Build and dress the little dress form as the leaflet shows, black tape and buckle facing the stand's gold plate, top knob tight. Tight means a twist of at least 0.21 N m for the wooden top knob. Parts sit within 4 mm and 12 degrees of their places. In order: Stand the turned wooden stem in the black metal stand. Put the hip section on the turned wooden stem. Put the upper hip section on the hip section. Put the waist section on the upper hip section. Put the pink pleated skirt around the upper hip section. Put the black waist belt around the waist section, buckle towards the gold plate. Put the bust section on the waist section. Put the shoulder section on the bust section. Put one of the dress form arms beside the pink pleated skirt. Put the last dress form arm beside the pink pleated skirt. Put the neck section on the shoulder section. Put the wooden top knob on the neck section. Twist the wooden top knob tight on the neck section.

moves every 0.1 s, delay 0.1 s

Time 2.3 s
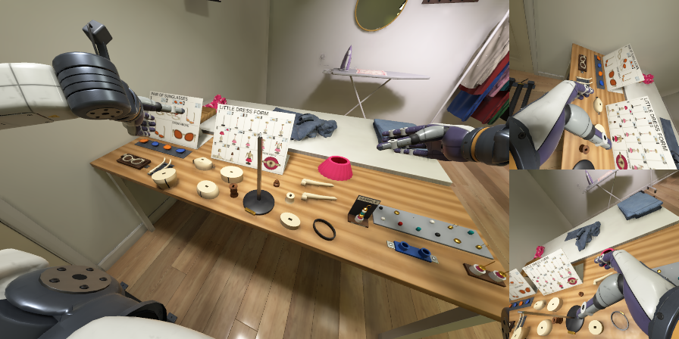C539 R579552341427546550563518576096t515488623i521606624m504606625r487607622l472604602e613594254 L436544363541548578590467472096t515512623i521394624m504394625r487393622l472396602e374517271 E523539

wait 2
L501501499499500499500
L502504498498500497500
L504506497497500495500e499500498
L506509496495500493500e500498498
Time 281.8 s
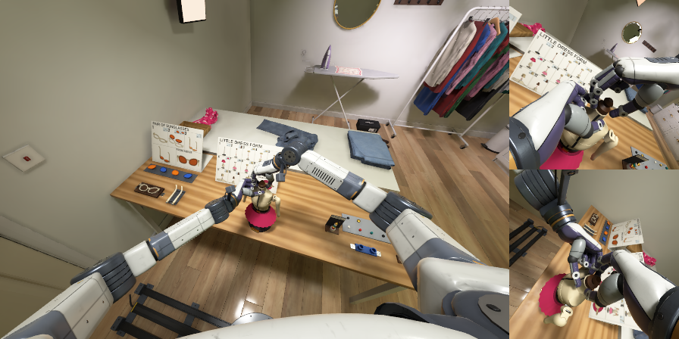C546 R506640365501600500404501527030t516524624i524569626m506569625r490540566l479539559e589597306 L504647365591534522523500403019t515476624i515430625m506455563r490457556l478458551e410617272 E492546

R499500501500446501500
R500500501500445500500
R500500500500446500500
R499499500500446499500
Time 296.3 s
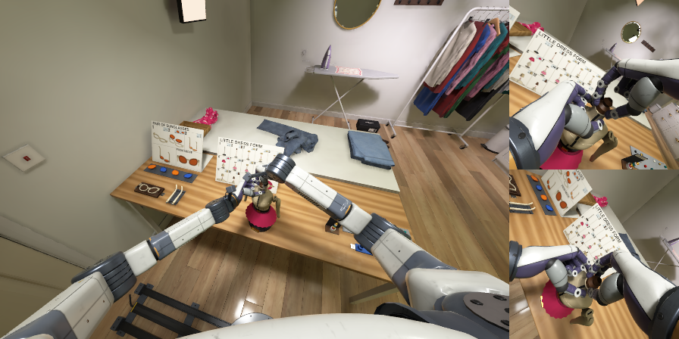C546 R506640365499600501469499595017t509530624i526558625m505567626r490543556l478541551e582611296 L505647365592534521522500402019t515475624i515429625m506455563r490457556l478458551e411617272 E492546

hold
Rt515532486m500477489
Lt504469489i505534487
R504501500499512498500
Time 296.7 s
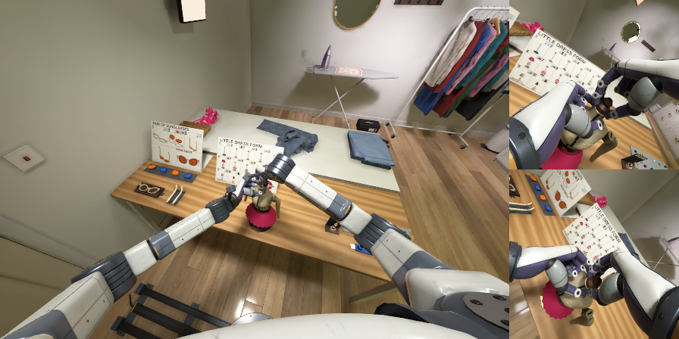C546 R506640365499600501470499595018t510530624i526558625m505567626r490543556l478541551e582612296 L505647365592534521522500402019t515475624i515429625m506455563r490457556l478458551e411617272 E492546

R504501500499526498500
R503501500499526499500t515532486i495484493
hold
R504502500499505499500
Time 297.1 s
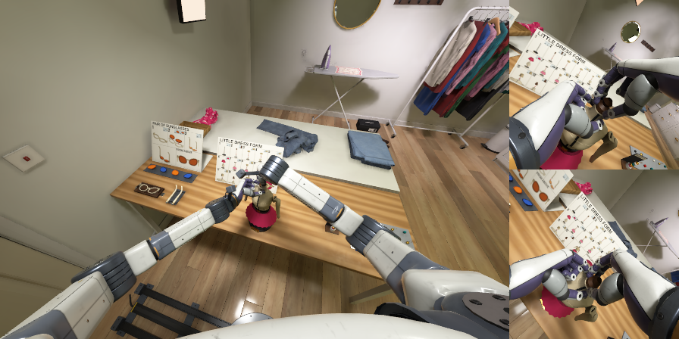C546 R506640365499600501492499600018t511530624i526559625m505567626r490543556l478541551e576614296 L505647365592534521522500402019t515475624i515429625m506455563r490457556l478458551e411616273 E492546

Rt516532486
hold
hold
R503502500499517499500
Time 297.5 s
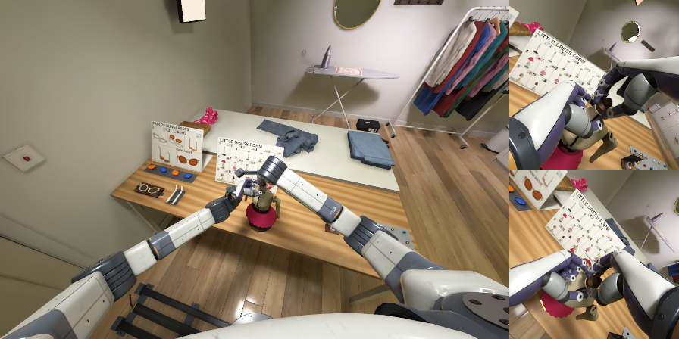C546 R506640365499600501495499600018t511530624i526559625m505567626r490543556l478541551e576614296 L505647365592534521522500402019t515475624i515429626m506455563r490457556l478458551e411616273 E492546

R503501500499529499500t517533486i495483493
R503501499499524499500
hold
R504501499499504499500t494526488m501480492
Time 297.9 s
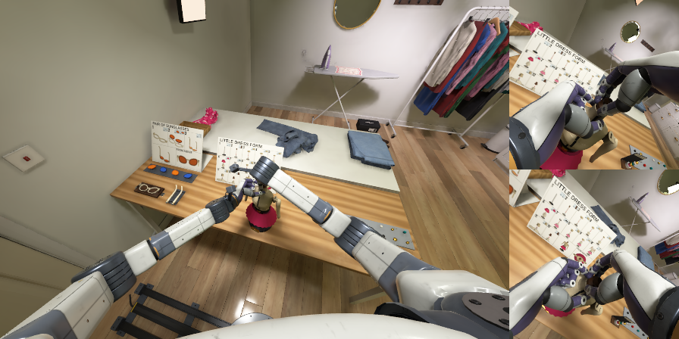C546 R506640365499600501519499598008t525537622i524555624m505565625r490543556l478541551e569616296 L506647364592534520521500402019t515477624i515431625m506455563r490457556l478458551e411616272 E492546

Rt491515493 Lt504463488i504526489
Ri497487495
Rt491513494i497487495m498487495
R501502497t491514493i497486495m498486494
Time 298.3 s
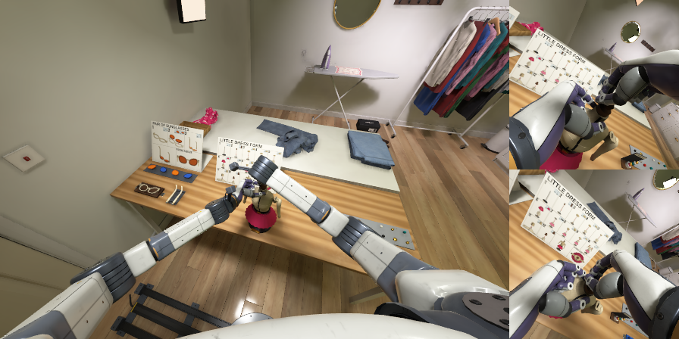C546 R506640366500600501523499597000t529550618i523554624m507557623r490543556l478541551e568616297 L505646364592534521522500402021t516481625i515435624m506455563r490457556l478458551e410617272 E492546

hold
Rt493511495i499489496m499489495r500500501
Rt493496501i501501499m500499498r500498503l500500502
Rt490479505i502513501m500511501r500498505l501498507
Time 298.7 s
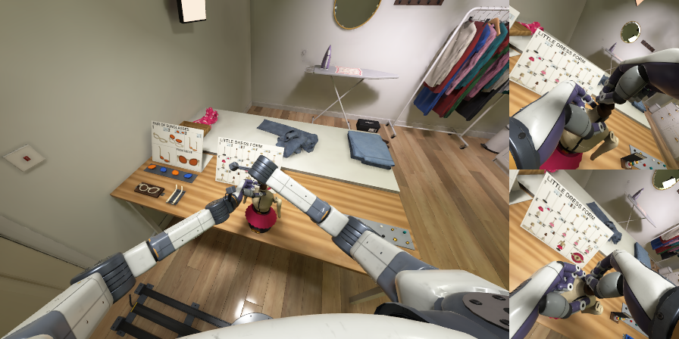C546 R507640366500600501523499597000t527550619i521552624m506556624r490543556l478541551e568616297 L505647364592534521522500402022t516482625i515436624m506455563r490457556l478458551e411617272 E492546

Rt489473506i502515501m501514502r500498508l500499505
Rt487468507i501514501m500513502
Rt485468505r500500504l500500502
Rt483468504i500503500m500502500 Lt503461487i504523491
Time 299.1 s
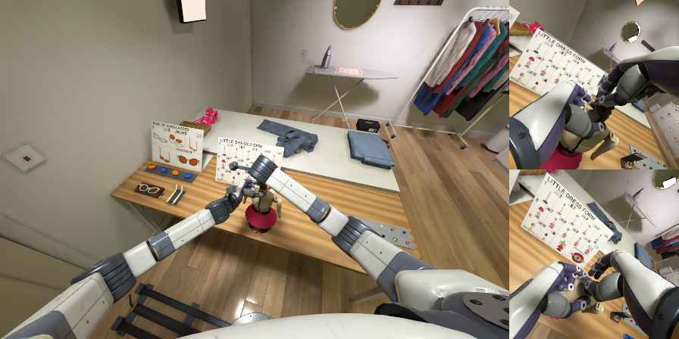C546 R506640366499600501523499597012t527541620i524567625m506569625r490540564l478540557e568616297 L505647364592534521522500402022t516482625i515436624m506455563r490457556l478458551e411617272 E492546

Rt481469503r500500501
Rt488488500 Lt503461486i505525490
Rt498501500l500499501
Rt505512500
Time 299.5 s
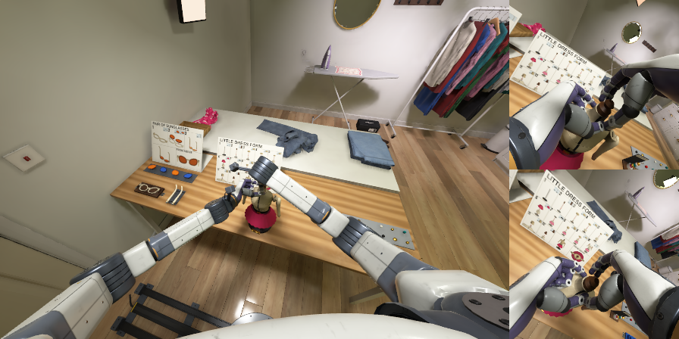C546 R507641365500600500523500597047t508509624i523570625m506571625r490540566l478540558e568616297 L504647365591534522523500403021t517480625i516434624m506455563r490457556l478458551e410617272 E492546

Rt507513500 Lt501464487i502528489
hold
Rl501500500 Li497530488
Rt501502500
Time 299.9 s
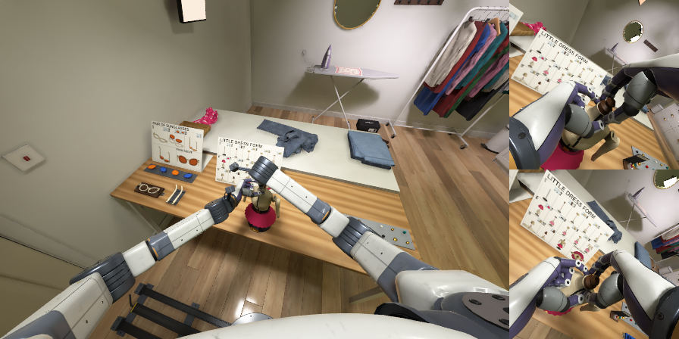C546 R507640365500600500523500597035t514521624i523571625m506571625r490540566l478539559e568616296 L504648365591535522523499403019t519478624i529433625m506455563r490457556l478458551e410617272 E492546

Lt501466488i490530487
hold
Ri501498500 Lt503466487i493531486
Ri500499500 Lt507467488i499531487
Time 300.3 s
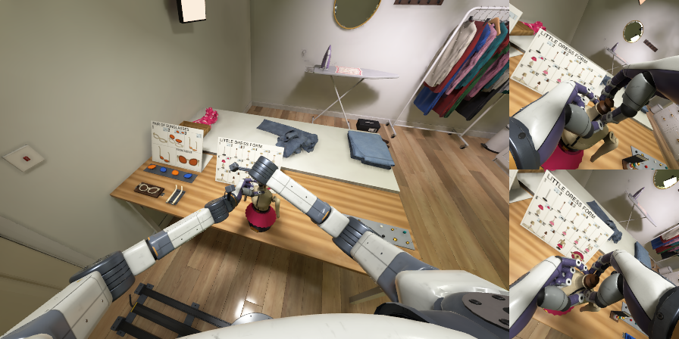C546 R507641365500600500523500597033t515523624i523571625m506571625r490540566l479539559e568616296 L504647365591534521523499403019t515476624i521431626m506455563r490457556l478458551e410616273 E492546

Rm500499500 Lt509467488
Rt501505499i499498499m500497499r500500499
R500500500500497500500t501500500i500499500m500499500r500501500
R500500500500481500500t500504499i500498499m500498499r500500499e519494501
